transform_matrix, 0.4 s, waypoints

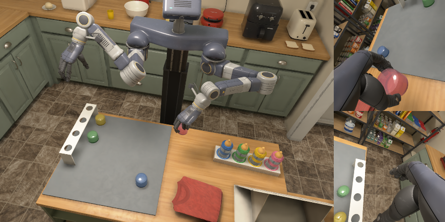R 400 -413 405, 0 0 -100, 91 -42 0, 96, tips 15 -12 123, 21 106 124, 4 106 125, -13 107 122, -28 104 102. L 439 111 199, 1 0 -100, -68 73 -1, 47, tips 15 -16 124, 23 -78 126, 6 -78 125, -10 -42 56, -22 -41 51. Base. Camera 1198 104 1113, -68 -7 -73, -17 98 7
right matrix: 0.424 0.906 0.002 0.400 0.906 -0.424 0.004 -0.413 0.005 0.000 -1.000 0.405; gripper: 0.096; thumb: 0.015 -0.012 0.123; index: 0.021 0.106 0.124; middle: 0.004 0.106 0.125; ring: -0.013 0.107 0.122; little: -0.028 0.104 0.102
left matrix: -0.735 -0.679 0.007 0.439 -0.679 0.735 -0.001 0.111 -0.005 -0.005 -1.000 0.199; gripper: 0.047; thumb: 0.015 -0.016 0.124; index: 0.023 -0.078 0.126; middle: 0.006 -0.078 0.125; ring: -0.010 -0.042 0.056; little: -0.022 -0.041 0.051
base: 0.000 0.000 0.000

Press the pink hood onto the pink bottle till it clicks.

right matrix: 0.425 0.905 0.003 0.400 0.905 -0.425 0.004 -0.414 0.005 0.001 -1.000 0.405
left matrix: -0.532 -0.847 0.003 0.442 -0.847 0.532 -0.002 0.258 0.000 -0.004 -1.000 0.204; gripper: 0.033; thumb: 0.017 -0.035 0.121; index: 0.022 -0.068 0.124; middle: 0.006 -0.068 0.122; ring: -0.010 -0.042 0.057; little: -0.021 -0.041 0.051
